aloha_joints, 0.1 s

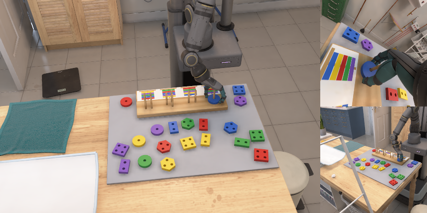R joints -19 25 -36 133 80 51 -139, 383 18 796, -1 1 -100, 51 86 0, 49, tips 13 7 105, 18 69 105, 4 69 106. Torso joints 492. Base. Camera 1427 -249 1813, -71 3 -70, 9 99 -5
[-0.326, 0.438, -0.626, 2.315, 1.388, 0.885, -2.435, 0.61, 0.013, 0.007, 0.105, 0.018, 0.069, 0.105, 0.004, 0.069, 0.106, 0.492, 0.000, 0.000, 0.000]

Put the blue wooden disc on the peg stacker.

[-0.339, 0.401, -0.641, 2.317, 1.345, 0.881, -2.392, 0.65, 0.013, 0.006, 0.105, 0.018, 0.071, 0.106, 0.004, 0.072, 0.106, 0.492, 0.000, 0.000, 0.000]
